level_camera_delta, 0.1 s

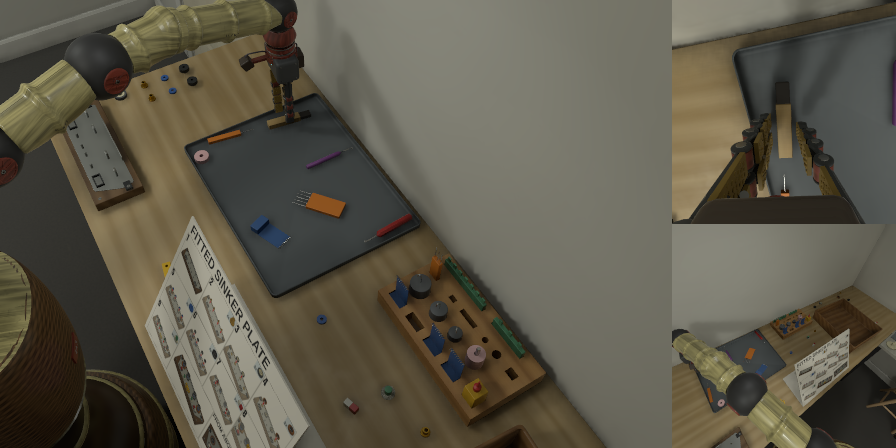R -128 1150 1163, 0 100 0, 37 0 -93, 31. Base. Camera 1196, -1 81 58, 100 1 0

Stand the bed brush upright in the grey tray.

R500515500500500500500
